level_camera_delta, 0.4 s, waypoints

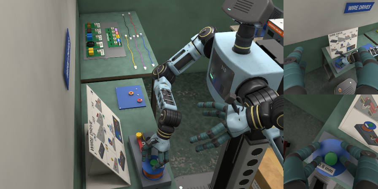R 54 939 717, -32 90 -29, -69 -1 73, 43, tips 18 -30 131, 19 29 131, -19 28 131, -19 -28 131. L 174 546 545, -81 51 30, 29 -10 95, 112, tips 19 66 131, 19 -66 131, -19 -66 131, -19 66 131. Base. Camera 1056, 1 62 78, 100 -1 0

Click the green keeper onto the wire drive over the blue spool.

R499486500500501500499t500500500i500500500m500501500r500499500 L500500500500500500500 B500500500
